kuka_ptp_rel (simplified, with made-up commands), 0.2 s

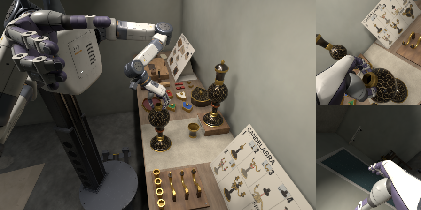R joints 66 69 -16 128 20 -99 135, 492 -452 802, 100 -1 2, -1 -100 0, 96, tips 15 -12 123, 21 106 124, 4 106 125, -13 107 122, -28 104 102. L joints 80 28 -104 128 38 -96 113, 426 54 278, 0 0 -100, -99 -15 0, 38, tips 15 -21 124, 24 -73 125, 6 -73 125, -10 -40 66, -21 -39 60. Torso joints 884. Base. Camera 665 -672 884, -25 75 -62, 96 28 -5

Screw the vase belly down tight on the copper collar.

R: PTP_REL {A1 -0.41, A2 0.18, A3 0.14, A4 0.20, A5 -0.01, A6 0.10, A7 0.26}
L: PTP_REL {A1 2.92, A2 6.28, A3 -3.43, A4 1.77, A5 -2.79, A6 16.21, A7 -16.49}
L: GRIP(20.5)
L: SET_thumb({thumb_x 1.0, thumb_y -12.2, thumb_z -3.1})
L: SET_index({index_x -0.5, index_y 5.1, index_z -1.2})
L: SET_middle({middle_x 0.0, middle_y 5.0, middle_z -1.8})
L: SET_ring({ring_x 0.0, ring_y 0.0, ring_z -2.0})
L: SET_little({little_x 1.3, little_y 0.0, little_z -2.4})
SET_torso({t1 1.5})
